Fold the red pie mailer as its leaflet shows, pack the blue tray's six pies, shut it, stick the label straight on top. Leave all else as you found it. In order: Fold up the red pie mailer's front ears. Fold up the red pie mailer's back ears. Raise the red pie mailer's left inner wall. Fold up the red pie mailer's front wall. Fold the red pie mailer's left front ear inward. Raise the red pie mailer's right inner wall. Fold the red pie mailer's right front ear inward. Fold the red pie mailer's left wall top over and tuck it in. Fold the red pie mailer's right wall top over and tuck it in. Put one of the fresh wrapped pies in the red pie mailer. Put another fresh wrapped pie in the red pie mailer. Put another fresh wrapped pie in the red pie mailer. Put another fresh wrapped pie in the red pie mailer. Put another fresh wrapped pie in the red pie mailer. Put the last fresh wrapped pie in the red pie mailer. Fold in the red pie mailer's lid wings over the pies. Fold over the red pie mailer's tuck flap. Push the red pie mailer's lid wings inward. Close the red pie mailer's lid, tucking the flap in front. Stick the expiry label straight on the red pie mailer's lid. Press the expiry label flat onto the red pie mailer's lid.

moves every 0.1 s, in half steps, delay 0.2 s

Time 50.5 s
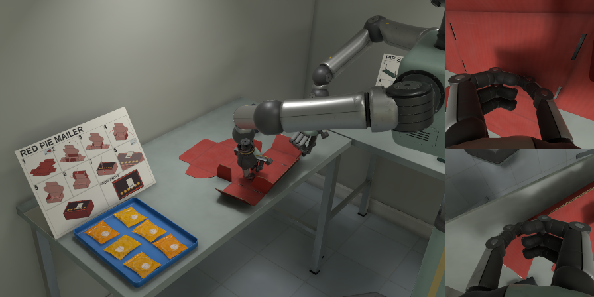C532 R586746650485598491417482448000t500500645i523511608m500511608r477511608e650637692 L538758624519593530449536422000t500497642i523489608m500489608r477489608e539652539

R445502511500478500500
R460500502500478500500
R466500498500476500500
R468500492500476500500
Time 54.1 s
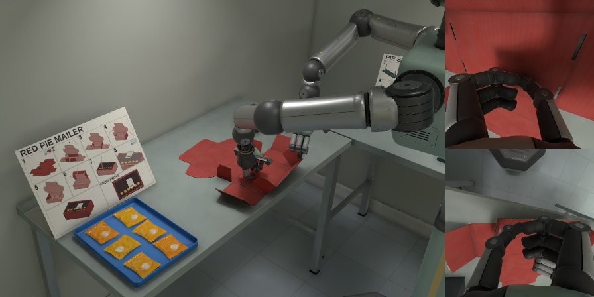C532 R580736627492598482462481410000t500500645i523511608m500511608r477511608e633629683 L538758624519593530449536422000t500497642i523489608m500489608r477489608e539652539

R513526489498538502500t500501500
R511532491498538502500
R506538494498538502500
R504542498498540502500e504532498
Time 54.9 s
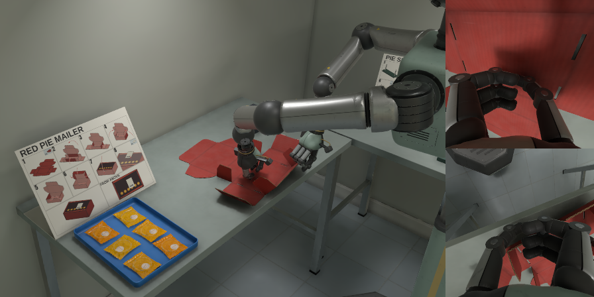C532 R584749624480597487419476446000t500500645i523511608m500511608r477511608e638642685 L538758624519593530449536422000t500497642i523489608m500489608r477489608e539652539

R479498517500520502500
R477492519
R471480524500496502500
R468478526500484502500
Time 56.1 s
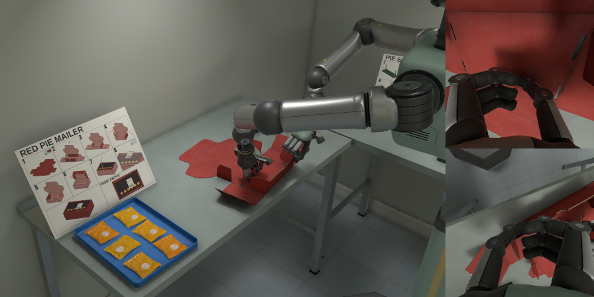C532 R578743631481597487421477443000t500500645i523511608m500511608r477511608e639638686 L538758624519593530449536422000t500497642i523489608m500489608r477489608e539652539

R460442576507470490500
R432460572509474490500e457456474
R416470569511474491500
R431480554508480494500
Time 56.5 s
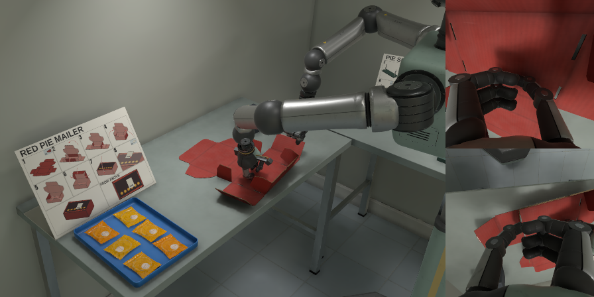C532 R577729645490599489437486423000t500500645i523511608m500511608r477511608e641627688 L538758624519593530449536422000t500497643i523489608m500489608r477489608e539652539

R464492526
hold
hold
hold
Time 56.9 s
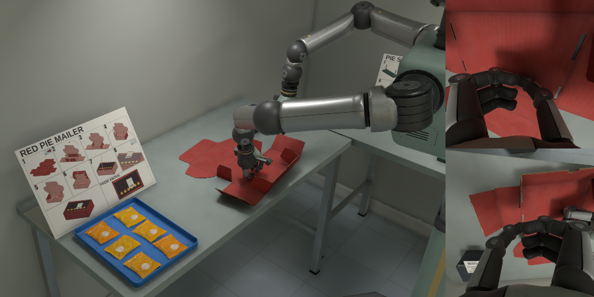C532 R566725653495600493446491416000t500500645i523511608m500511608r477511608e632622682 L538758624519593530449536422000t500497642i523489608m500489608r477489608e539652539

hold
hold
R498504500
hold
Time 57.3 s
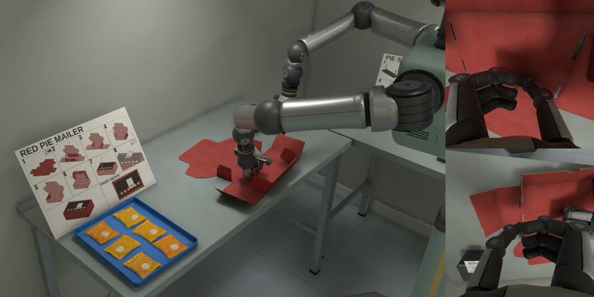C532 R566725653495600493446491416000t500500645i523511608m500511608r477511608e632622682 L538758624519593530449536422000t500497642i523489608m500489608r477489608e539652539

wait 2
Rt500496501i500501504m500501504r500501504
Rt500478506i500509521m500510521r500509521
Rt500455508i500533537m500533537r500533537
Rt500440503i500550534m500550534r500550534
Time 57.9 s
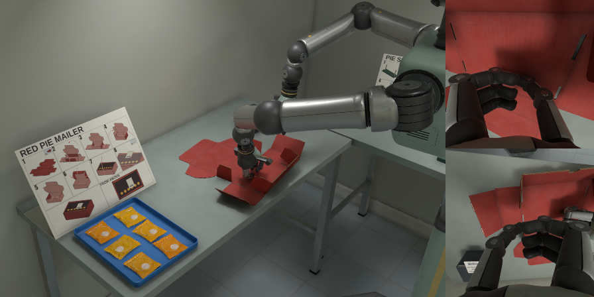C532 R566725653495600493446491416000t500499646i523512610m500511611r477512610e632622682 L538758624519593530449536422000t500497642i523489608m500489608r477489608e539652539

Rt500445497i500553518m500553518r500553518
Rt500459492
Rt500475492
Ri500506499m500506499r500506499 Lt500538511
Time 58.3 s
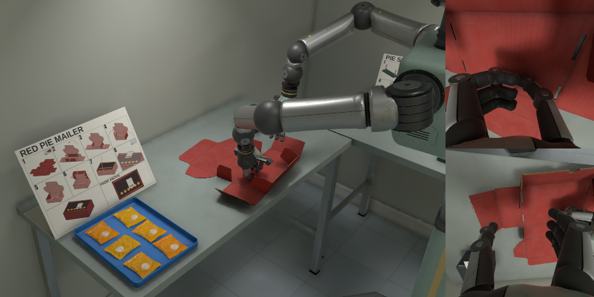C532 R566725653495600493446491416103t500443651i523563648m500563648r477563648e632622682 L538758624519593530449536422000t500497642i523489608m500489608r477489608e539652539

hold
R494502502500500498500t500501499i500496500m500497500r500496500
R484504507t500504500m500495500
R477506511502500498500t500504500
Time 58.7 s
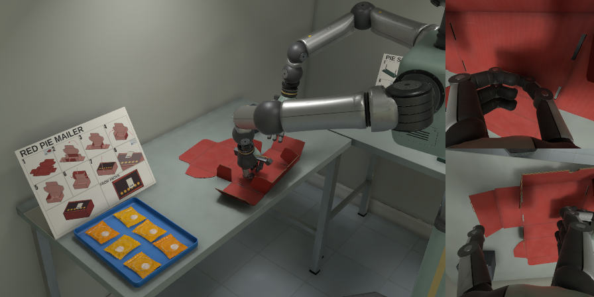C532 R566725653495600493446491416126t500426645i523574647m500574647r477574647e632622682 L538758624519593530449536422000t500497642i523489608m500489608r477489608e539652539

R473506512t500504500i500496500m500496500r500496500
R473504510502500498500t500503500i500496500m500496500r500496500 Lt500538512
R475504511502500498500t500503500i500496500m500496500r500496500
R475506513502500498500t500503499i500496499m500497499r500496499
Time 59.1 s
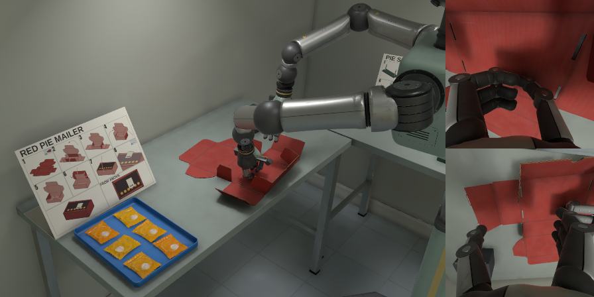C532 R561726655496600494446493416119t500431645i523567647m500567647r477567647e628623679 L538758624519593530449536422000t500497642i523489608m500489608r477489608e539652539

R475506513502500498500t500503499i500496499m500497499r500496499
R473506510i500496500m500496500r500496500
R473506510502500498500t500503500i500495500m500495500r500495500
R475506513504500498500t500504500i500494500m500495500r500494500
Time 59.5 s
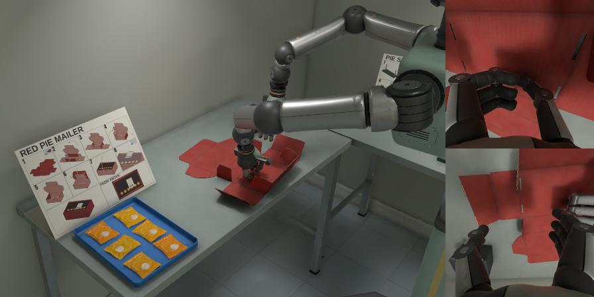C532 R556727657498600495446495416110t500434645i523561646m500563646r477561646e624624675 L538758624519593530449536422000t500497642i523489608m500489608r477489608e539652539

R475504513t500504500m500495500 Lt500539512
R475506513t500504500i500495500m500495500r500495500
R473506510502500498500t500504500i500494500m500495500r500494500
R475506513t500504500i500494500m500495500r500494500
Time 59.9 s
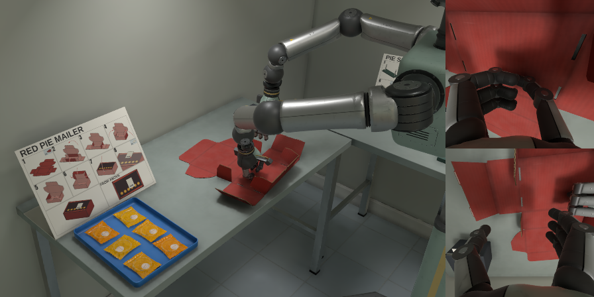C532 R551728660498600497446497416101t500438645i523556646m500557647r477556646e619625671 L538758624519593530449536422000t500497642i523489608m500489608r477489608e539652539

R473506510502500498500t500504500i500495500m500495500r500495500
R475510511502500498500t500504500i500494500m500495500r500494500
R477514511504500498500t500505500i500494500m500495500r500494500 Lt500538511
R479516511t500505500i500494500m500495500r500494500
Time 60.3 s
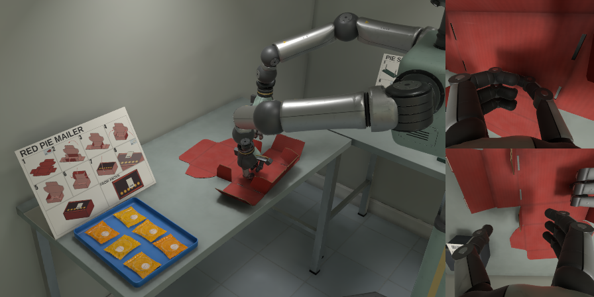C532 R546729662500600498446498416091t500442645i523550646m500551646r477550646e614627665 L538758624519593530449536422000t500497643i523489608m500489608r477489608e539652539

R481518509t500505500i500495500m500495500r500495500
R486522507t500505500i500495500m500495500r500495500
R490524505t500505500i500495500m500495500r500495500
R492526504t500506500i500495500m500495500r500495500
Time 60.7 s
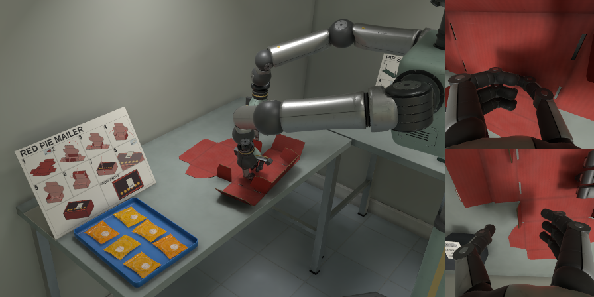C532 R542733664501600500445500416081t500447645i523543646m500546646r477543646e610631658 L538758624519593530449536422000t500497642i523489608m500489608r477489608e539652539

R494528502t500506500i500495500m500495500r500495500
R496526502t500505500i500495500m500495500r500495500 Lt500538512
R498528504t500505500i500495500m500495500r500495500
R498528504t500505500i500495500m500495500r500495500
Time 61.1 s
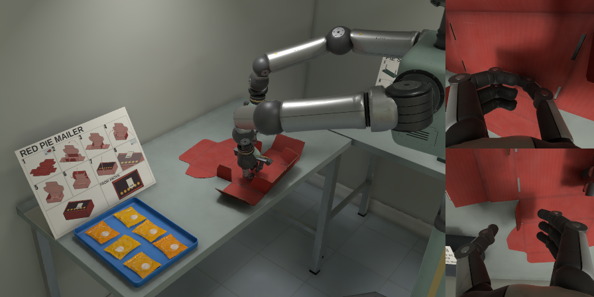C532 R540737664501600500445500416072t500452645i523538646m500541646r477538646e608636654 L538758624519593530449536422000t500497642i523489608m500489608r477489608e539652539

R498528502t500505500i500495500m500495500r500495500
R498528502t500505500i500495500m500495500r500495500
R496528502t500505500i500495500m500495500r500495500e493522480
R496528504t500505500i500495500m500495500r500495500
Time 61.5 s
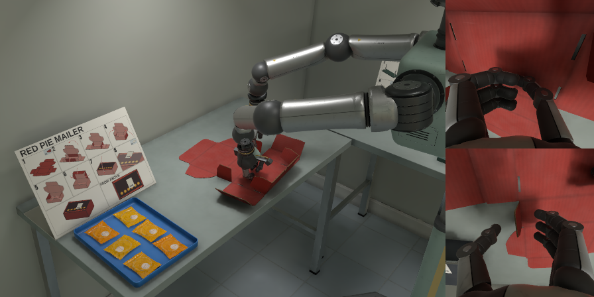C532 R540743665501600500445500416061t500457645i523533646m500536646r477533646e607641651 L538758624519593530449536422000t500497642i523489608m500489608r477489608e539652539

R498526502t500505500i500495500m500495500r500495500
R498520502t500505500i500495500m500495500r500495500
R498510502t500505500i500495500m500495500r500495500
R500502500500498500500t500505500i500495500m500495500r500495500
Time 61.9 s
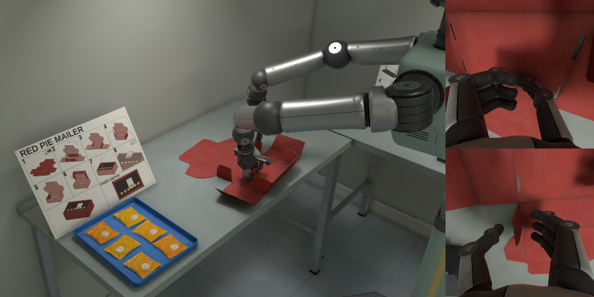C532 R539749665501600499445500416051t500462645i523528646m500530647r477528646e606646647 L538758624519593530449536422000t500497642i523489608m500489608r477489608e539652539

Rt500505500i500495500m500495500r500495500
Rt500505500i500495500m500495500r500495500
Rt500505500i500495500m500495500r500495500
Rt500505500i500495500m500495500r500495500
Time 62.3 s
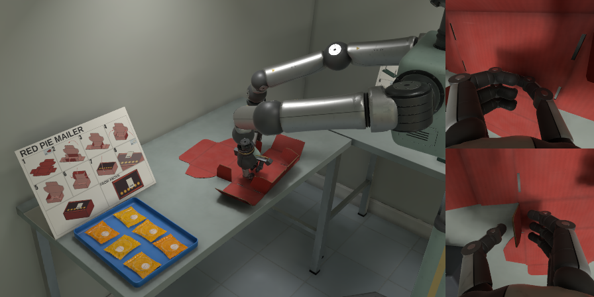C532 R539750665501600500446500416039t500468645i523521646m500524647r477521646e605647646 L538758624519593530449536422000t500497642i523489608m500489608r477489608e539652539

Rt500505500i500495500m500495500r500495500
Rt500506500i500495500m500495500r500495500
Rt500506500i500495500m500495500r500495500
Rt500505500i500495500m500495500r500495500
